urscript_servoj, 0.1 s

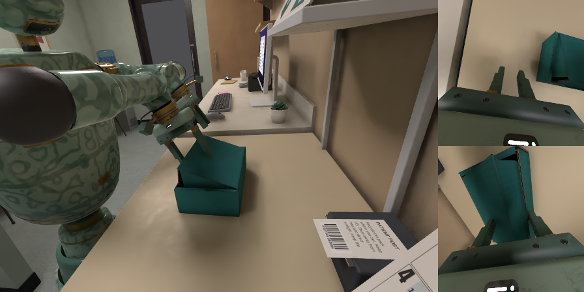R joints 104 16 -96 112 -146 105 -25, 473 -11 104, 43 0 -90, -90 1 -43, 70. L joints 93 61 -85 141 87 -104 113, 448 222 118, 56 0 -83, 0 -100 0, 28. Torso joints 300. Base. Camera 650 -502 364, -19 89 -42, 98 17 -9
servoj([1.8073, 0.2770, -1.6754, 1.9499, -2.5448, 1.8351, -0.4372]) # right
rq_move(92) # right
servoj([1.6170, 1.0604, -1.4897, 2.4540, 1.5124, -1.8106, 1.9654]) # left
rq_move(191) # left
set_torso([0.300])
set_base([0.000, 0.000, 0.0000])

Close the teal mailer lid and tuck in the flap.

servoj([1.7962, 0.2813, -1.6339, 1.8949, -2.4236, 1.8407, -0.5225]) # right
rq_move(78) # right
servoj([1.6163, 1.0606, -1.4898, 2.4537, 1.5120, -1.8098, 1.9646]) # left
